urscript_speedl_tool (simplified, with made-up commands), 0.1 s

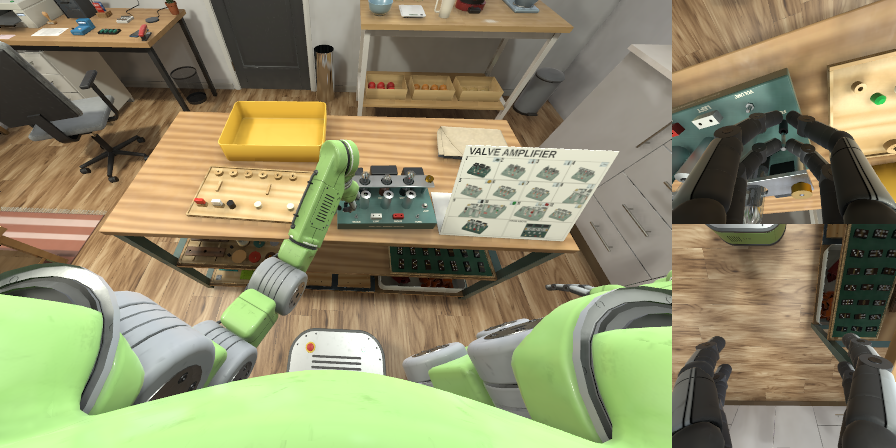R 599 609 93, 0 100 0, 1 0 100, 126, tips 18 -74 147, 18 74 147, -18 74 147, -18 -74 147. L 25 601 442, 8 97 22, -94 0 34, 3, tips 18 9 147, 18 -10 146, -18 -10 146, -18 10 146. Base. Camera 1477, 0 86 52, 100 0 0

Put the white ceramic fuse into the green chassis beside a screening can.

right: speedl(in_tool([0.000, 0.000, 0.000, 0.00, 0.00, 0.00]), a=5)
right: rq_move(0)
right: set_thumb([0.000, 0.000, 0.000])
right: set_index([0.000, 0.000, 0.000])
right: set_middle([0.000, 0.000, 0.000])
right: set_ring([0.000, 0.000, 0.000])
left: speedl(in_tool([0.000, 0.000, 0.000, 0.00, 0.00, 0.00]), a=5)
left: rq_move(248)
left: set_thumb([0.000, 0.000, 0.000])
left: set_index([0.000, 0.000, 0.000])
left: set_middle([0.000, 0.000, 0.000])
left: set_ring([0.000, 0.000, 0.000])
set_base([0.000, 0.000, 0.00])
